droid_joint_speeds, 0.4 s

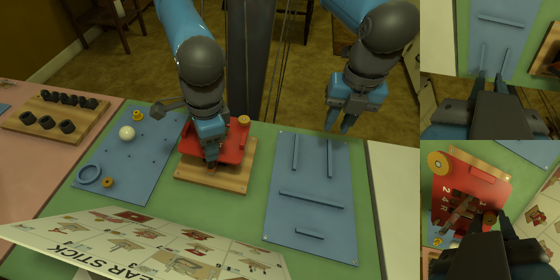R joints -32 10 82 0 -93 -92, 433 6 130, -1 0 -100, 83 56 -1, 39. L joints 15 -18 115 0 -96 -15, 312 276 147, 0 0 -100, -1 -100 0, 24. Torso joints 830. Base. Camera 738 123 558, -59 -22 -77, -28 96 -6

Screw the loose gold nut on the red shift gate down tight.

[-0.01, 0.00, 0.00, -0.01, 0.00, -2.24, 0.79, 0.00, 0.00, 0.00, 0.00, 0.00, 0.00, 0.75, 0.000, 0.000, 0.000, 0.000]
